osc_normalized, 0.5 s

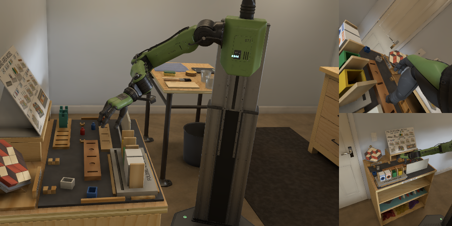R 476 -469 140, 27 -33 -90, 86 -35 38, 74, tips 14 2 124, 24 91 126, 6 91 125, -10 40 66. Base. Camera 1765 -11 701, -93 -16 -34, -20 98 8

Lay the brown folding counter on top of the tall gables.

[0.179, -0.152, -0.205, 0.266, 0.019, -0.494, -0.54, 0.000, 0.000, 0.000, 0.000, 0.000, 0.000, 0.000, 0.000, 0.000, 0.000, 0.000, 0.000, 0.000, 0.000, 0.000]
